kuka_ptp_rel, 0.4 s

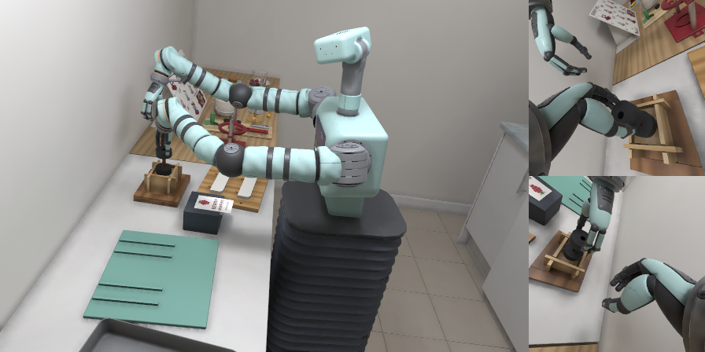R joints 79 32 -13 46 99 -117 -7, 654 -224 1086, -3 -13 -99, 50 86 -13, 24, tips 13 21 105, 18 58 105, 4 57 105. L joints 88 17 -56 55 102 -74 8, 594 -93 1025, -1 0 -100, -45 89 0, 45, tips 16 -13 106, 18 -71 106, 3 -71 107. Torso joints 269. Base. Camera 376 1251 1710, -8 -87 -48, -99 2 13

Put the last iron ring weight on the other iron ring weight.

R: PTP_REL {A1 0.03, A2 -0.02, A3 -0.01, A4 -0.05, A5 -0.02, A6 0.02, A7 -0.03}
R: GRIP(24.5)
L: PTP_REL {A1 -1.84, A2 -0.58, A3 -0.42, A4 -0.13, A5 -1.66, A6 1.83, A7 -1.12}
L: GRIP(30.2)
